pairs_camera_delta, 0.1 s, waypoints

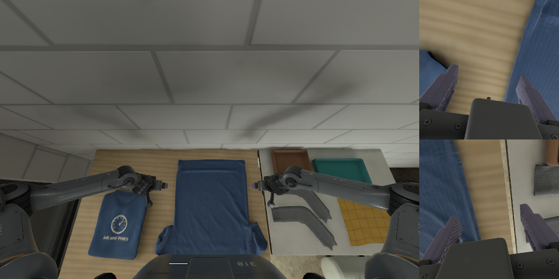R 302 267 823, 0 34 94, 100 0 0, 91. L -298 267 823, 0 34 94, 100 0 0, 90. Base. Head 0 69. Camera 1013, 0 -36 -93

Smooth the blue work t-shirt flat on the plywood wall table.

R: position x=+5 y=+26 z=-13 rotation rx=-1.5 ry=+0.2 rz=-0.5 grip=+3 | L: position x=-12 y=+26 z=-14 rotation rx=-1.5 ry=+0.0 rz=+0.0 grip=+4 | head pan=-0.2 tilt=-0.4
